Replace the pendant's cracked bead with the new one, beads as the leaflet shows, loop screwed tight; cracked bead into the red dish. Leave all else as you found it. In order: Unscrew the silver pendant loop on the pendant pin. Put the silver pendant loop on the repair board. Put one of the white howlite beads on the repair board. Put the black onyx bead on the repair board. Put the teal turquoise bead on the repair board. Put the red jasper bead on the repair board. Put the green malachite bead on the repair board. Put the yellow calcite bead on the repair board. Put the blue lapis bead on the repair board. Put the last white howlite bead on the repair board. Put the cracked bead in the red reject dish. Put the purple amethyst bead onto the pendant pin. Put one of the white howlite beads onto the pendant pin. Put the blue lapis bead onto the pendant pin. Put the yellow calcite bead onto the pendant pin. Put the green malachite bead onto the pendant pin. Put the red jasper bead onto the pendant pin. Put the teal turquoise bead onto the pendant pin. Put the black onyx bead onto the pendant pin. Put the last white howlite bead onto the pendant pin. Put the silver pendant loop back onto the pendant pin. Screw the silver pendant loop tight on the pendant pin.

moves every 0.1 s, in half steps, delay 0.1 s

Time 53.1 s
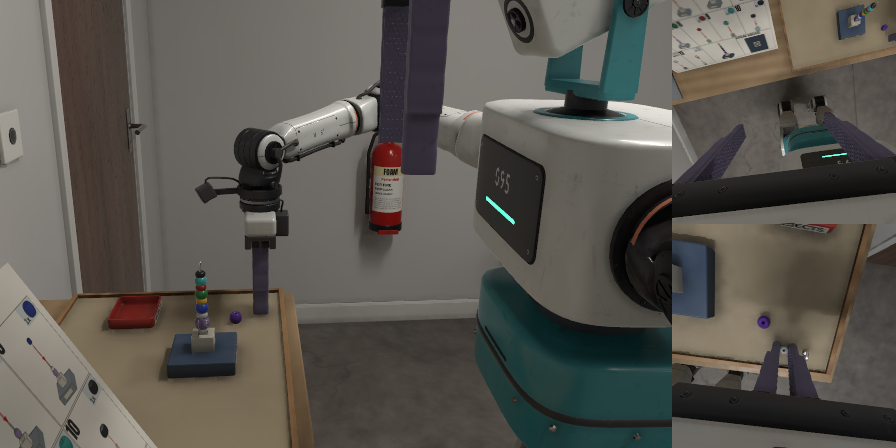C517 R472612484500600500488500599014e526533535 L515526376500600500496500600128e545481311

hold
R500500500
hold
hold
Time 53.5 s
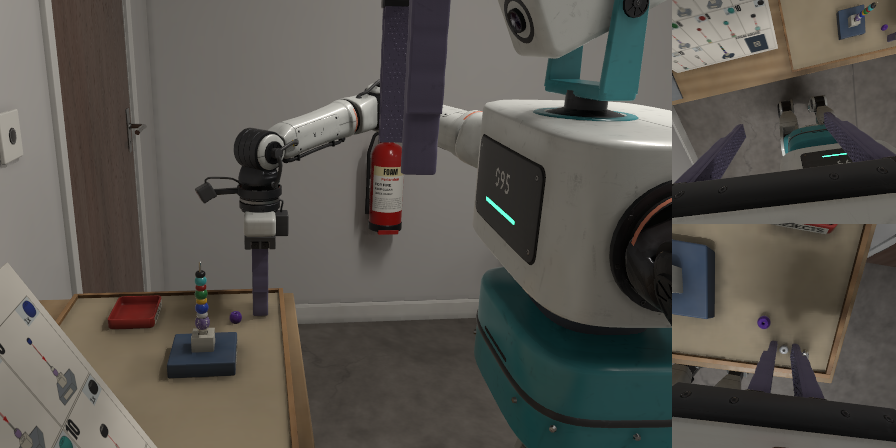C517 R472612484499600500488500599023e526533535 L515526376500600500496500600128e545481311

hold
R500480500
R500458498
R499430494
R496410489
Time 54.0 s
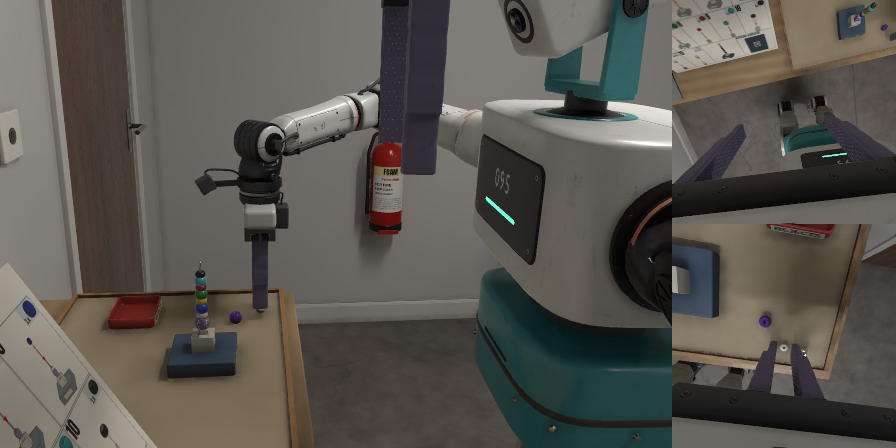C517 R472606484499600500488500599023e527530535 L515526376500600500496500600128e545481311

R490404473
R484410455e467456466
R477422437e456450451
R472434426
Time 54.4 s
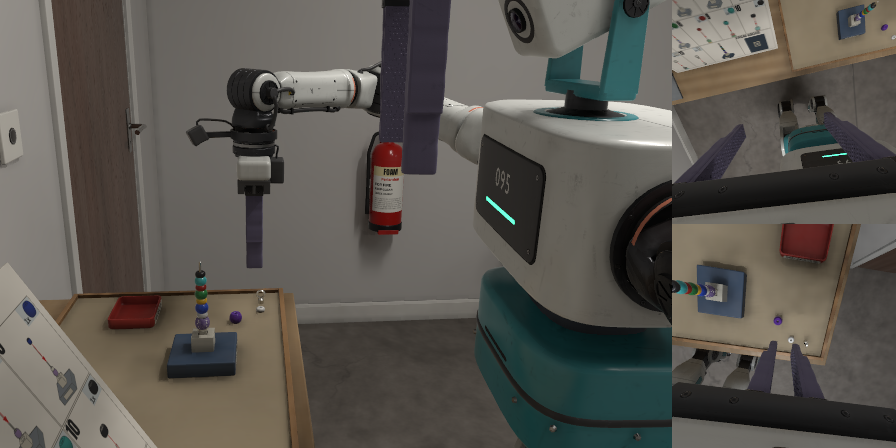C517 R469585476499600500488500599023e520521528 L515526376500600500496500600128e545481311

R468446417
R467456412
R466472408
R466484408
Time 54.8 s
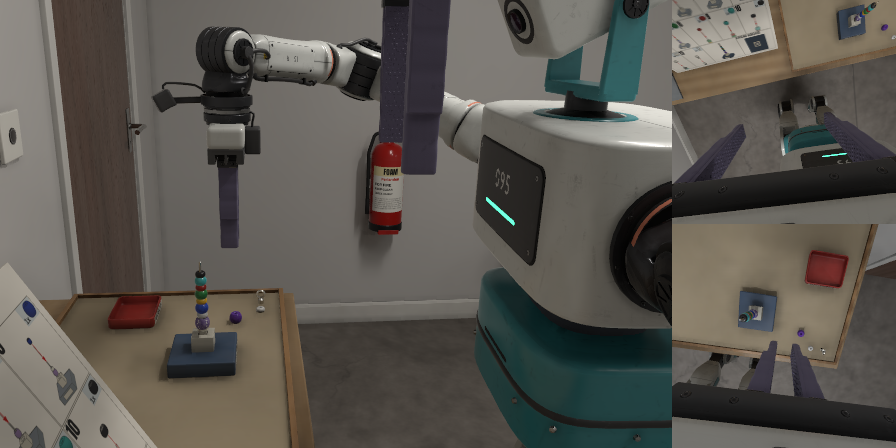C517 R462573457500600500488500599023e508515512 L515526376500600500496500600128e545481311

R473496428e467486437
R482504453
R490504479
R497502495
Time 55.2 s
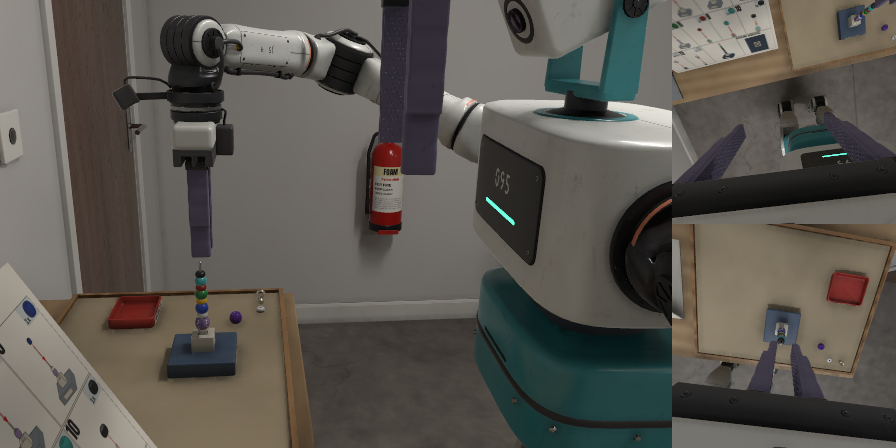C517 R457573443500600501488499599023e503513501 L515526376500600500496500600128e545481311

hold
hold
R500510500
R500522500
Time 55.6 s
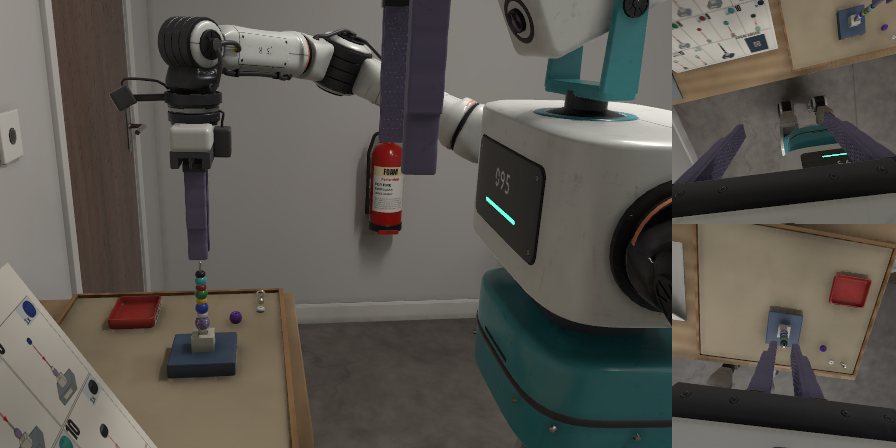C517 R457573443499600500488500599023e503513502 L515526376500600500496500600128e545481311

R500530502
R500530502
R500522500
R500512500
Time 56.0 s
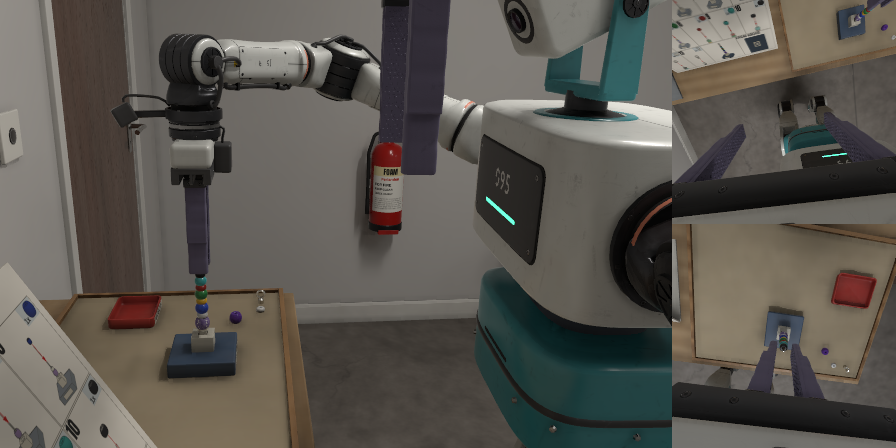C517 R457579443500600500488500599023e502516503 L515526376500600500496500600128e545481311

R500504500
hold
R500500500500500500487
hold
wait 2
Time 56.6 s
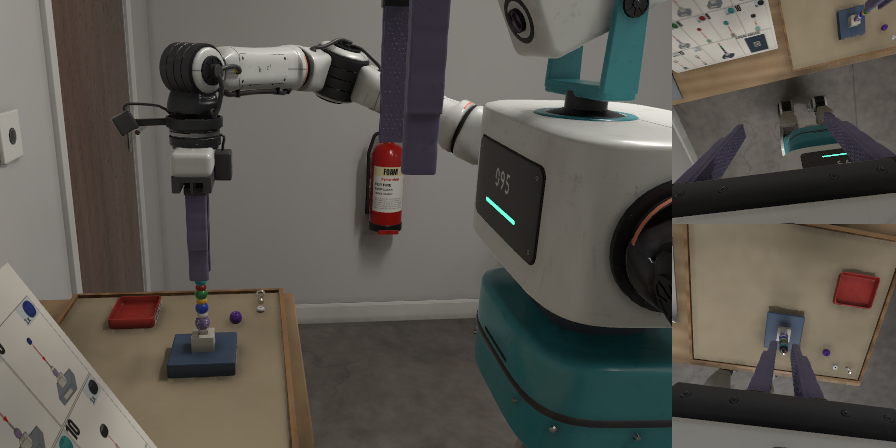C517 R457580443500600500488500599023e502516503 L515526376500600500496500600128e545481311

hold
hold
R500494500
R500472500
R500450500
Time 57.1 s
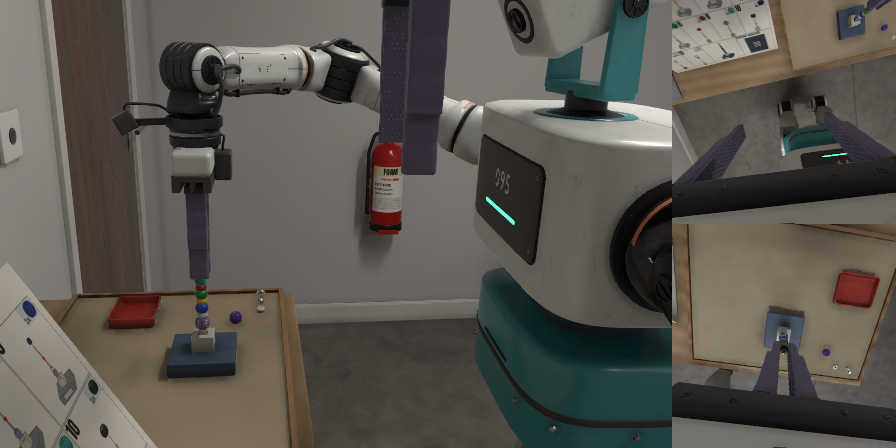C517 R457579443500600500488500599013e502515503 L514526376500600500496500600128e545481311

R502452500
R505466507
R516488530
R528506556e529502554
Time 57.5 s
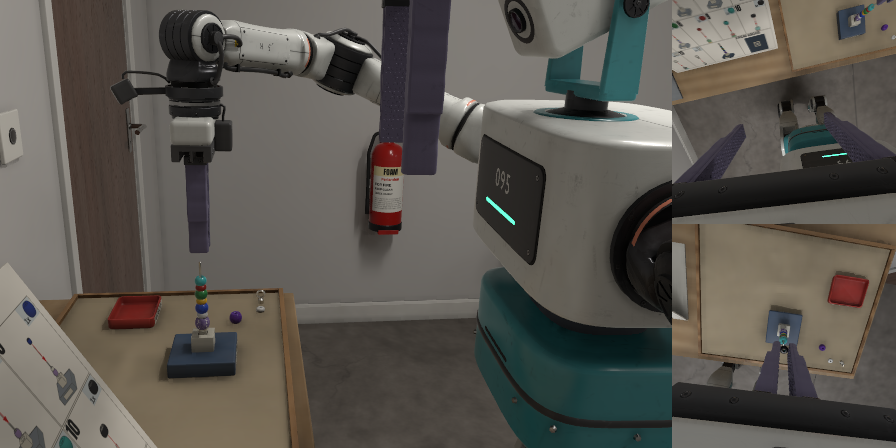C517 R457570444499600500488500599013e504513505 L514526376500600500496500600128e545481311

R535526572e538512568
R539542579500500498500e543524573
R540558577
R537566570
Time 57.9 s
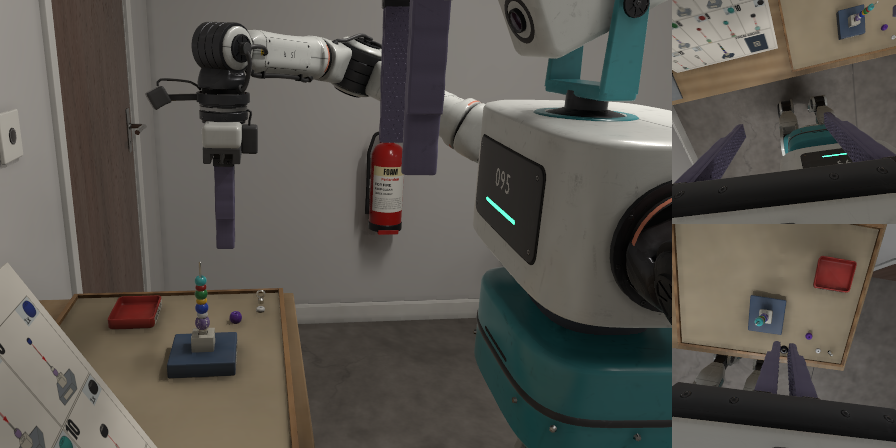C517 R466577461499600500488500599013e514518521 L515526376500600500496500600128e545481311

R531576562
R525584551
R519592535
R512594521e512528517
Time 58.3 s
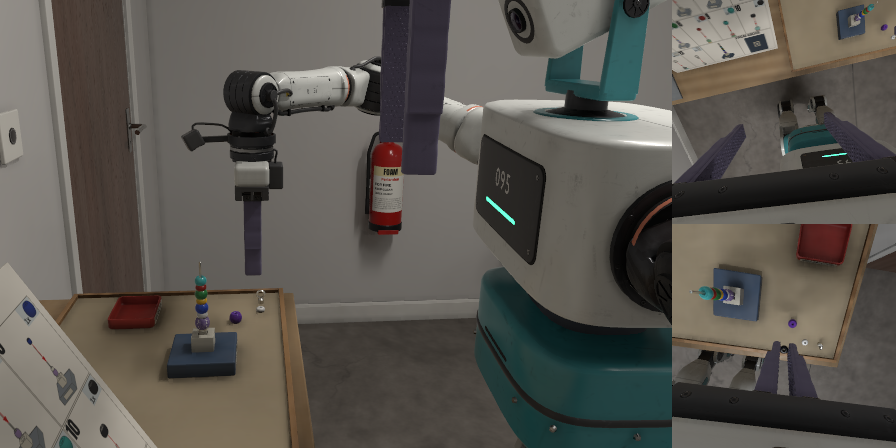C517 R472595473500600500488500599013e521527531 L515526376500600500496500600128e545481311

R504580509
R500560502500500502510
R500536500
R500514500500500500500
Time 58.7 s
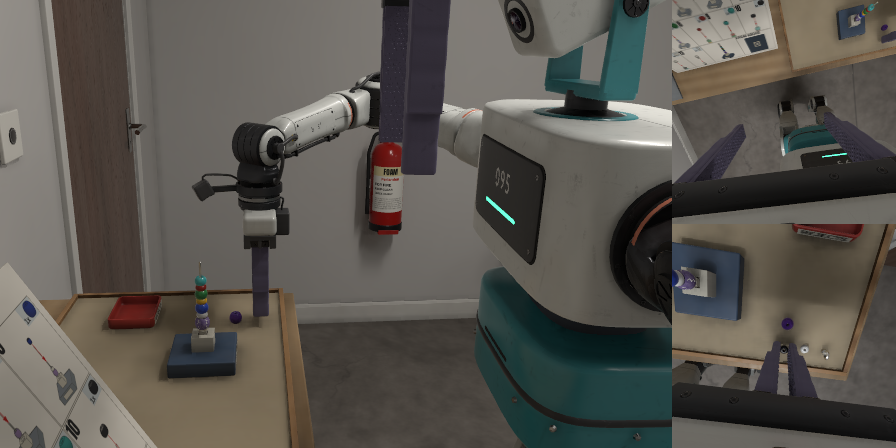C517 R473611475500600500488500599013e521531531 L514526376500600500496500600128e545481311

R500504500
hold
hold
hold
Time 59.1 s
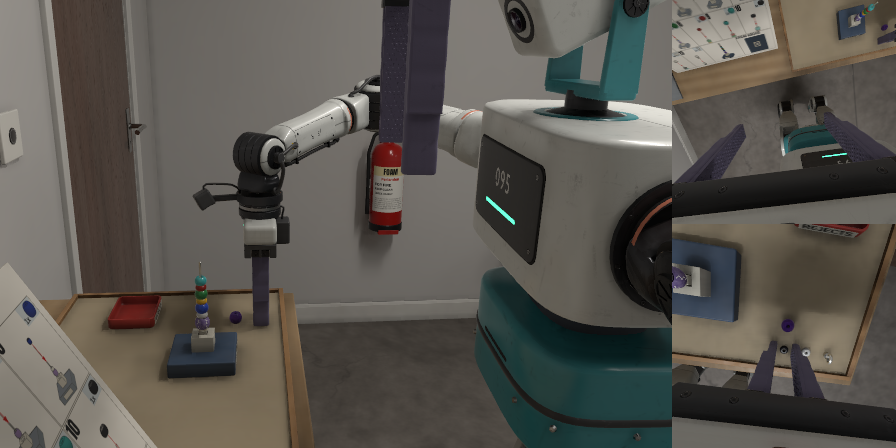C517 R473612475500600500488500599023e521532531 L515526376500600500496500600128e545480311

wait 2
R500482500
R500462500
R498436498
R497416493
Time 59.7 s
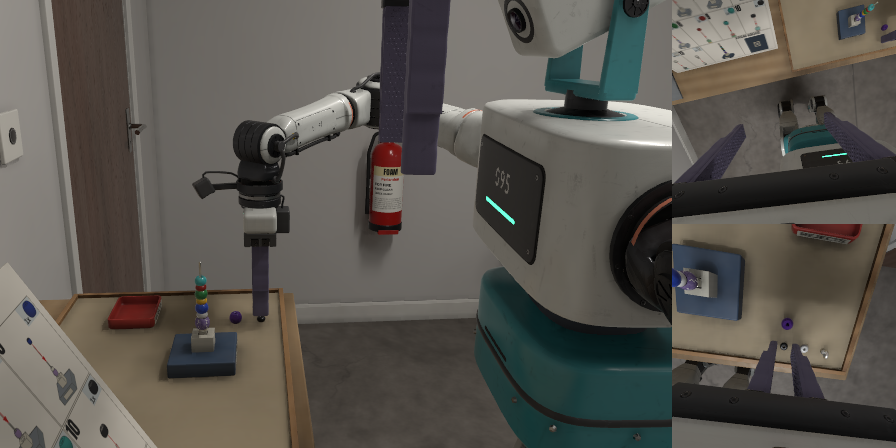C517 R473604475500600500488500599023e522529532 L515526376500600500496500600128e545480311

R493406484
R487408475e485458476
R478416460e474454463
R473424447
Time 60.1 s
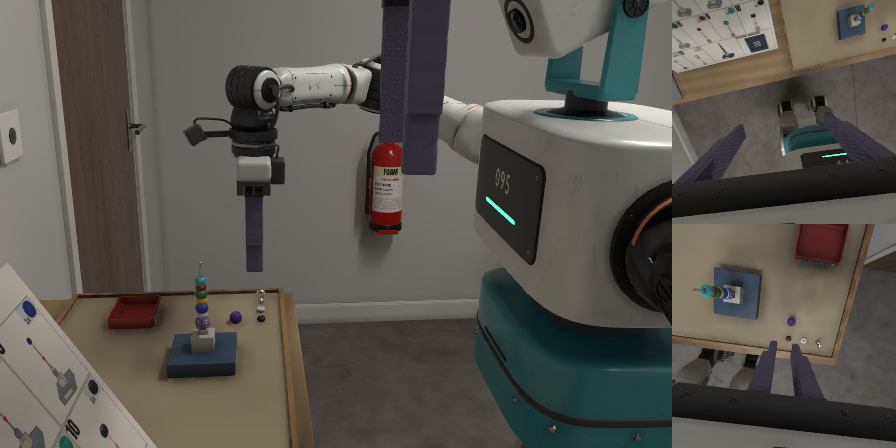C517 R470584469500600500488500599023e518521526 L515526376500600500496500600128e545481311

R466438433
R462454424
R459472419
R459488421
